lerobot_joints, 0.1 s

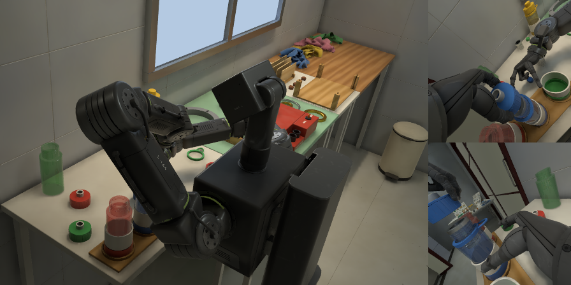R joints 65 59 -82 111 150 -40 -7, 393 -54 925, -63 71 -31, 74 67 0, 81, tips 13 -8 104, 20 86 105, 5 87 105, -9 34 56, -18 33 50. L joints 151 20 -113 135 95 -58 101, 346 0 1040, 0 1 -100, -98 20 0, 55, tips 13 -5 105, 20 -73 106, 5 -73 105, -9 -36 47, -18 -35 43. Torso joints 636. Base. Camera -254 817 1736, 39 -77 -51, -85 -52 13
{"right_j1.pos": 64.5, "right_j2.pos": 58.7, "right_j3.pos": -82.2, "right_j4.pos": 111.3, "right_j5.pos": 149.8, "right_j6.pos": -40.0, "right_j7.pos": -6.9, "right_grip.pos": 100, "right_thumb_x.pos": 13.1, "right_thumb_y.pos": -8.1, "right_thumb_z.pos": 104.1, "right_index_x.pos": 20.1, "right_index_y.pos": 86.4, "right_index_z.pos": 105.2, "right_middle_x.pos": 5.2, "right_middle_y.pos": 86.9, "right_middle_z.pos": 105.5, "right_ring_x.pos": -8.6, "right_ring_y.pos": 34.0, "right_ring_z.pos": 55.6, "right_little_x.pos": -18.3, "right_little_y.pos": 32.7, "right_little_z.pos": 50.3, "left_j1.pos": 151.4, "left_j2.pos": 19.9, "left_j3.pos": -113.2, "left_j4.pos": 135.3, "left_j5.pos": 94.9, "left_j6.pos": -57.8, "left_j7.pos": 100.9, "left_grip.pos": 69, "left_thumb_x.pos": 12.6, "left_thumb_y.pos": -5.2, "left_thumb_z.pos": 104.6, "left_index_x.pos": 19.7, "left_index_y.pos": -73.1, "left_index_z.pos": 105.5, "left_middle_x.pos": 5.3, "left_middle_y.pos": -72.9, "left_middle_z.pos": 105.2, "left_ring_x.pos": -9.0, "left_ring_y.pos": -36.1, "left_ring_z.pos": 47.2, "left_little_x.pos": -18.3, "left_little_y.pos": -34.8, "left_little_z.pos": 42.9, "t1.pos": 635.7, "forward.pos": 0.0, "left.pos": 0.0, "turn_left.pos": 0.0}

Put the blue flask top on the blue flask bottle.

{"right_j1.pos": 64.5, "right_j2.pos": 58.7, "right_j3.pos": -82.2, "right_j4.pos": 111.4, "right_j5.pos": 149.8, "right_j6.pos": -39.9, "right_j7.pos": -6.9, "right_grip.pos": 100, "right_thumb_x.pos": 13.1, "right_thumb_y.pos": -8.1, "right_thumb_z.pos": 104.1, "right_index_x.pos": 20.1, "right_index_y.pos": 86.5, "right_index_z.pos": 105.5, "right_middle_x.pos": 5.3, "right_middle_y.pos": 87.1, "right_middle_z.pos": 105.5, "right_ring_x.pos": -8.7, "right_ring_y.pos": 34.1, "right_ring_z.pos": 55.0, "right_little_x.pos": -18.1, "right_little_y.pos": 32.8, "right_little_z.pos": 49.8, "left_j1.pos": 150.7, "left_j2.pos": 18.7, "left_j3.pos": -114.0, "left_j4.pos": 136.7, "left_j5.pos": 92.4, "left_j6.pos": -57.3, "left_j7.pos": 105.2, "left_grip.pos": 51, "left_thumb_x.pos": 13.6, "left_thumb_y.pos": -24.2, "left_thumb_z.pos": 102.7, "left_index_x.pos": 18.8, "left_index_y.pos": -63.2, "left_index_z.pos": 105.4, "left_middle_x.pos": 5.4, "left_middle_y.pos": -63.1, "left_middle_z.pos": 104.2, "left_ring_x.pos": -9.2, "left_ring_y.pos": -36.3, "left_ring_z.pos": 46.9, "left_little_x.pos": -17.6, "left_little_y.pos": -34.0, "left_little_z.pos": 43.5, "t1.pos": 635.7, "forward.pos": 0.0, "left.pos": 0.0, "turn_left.pos": 0.0}
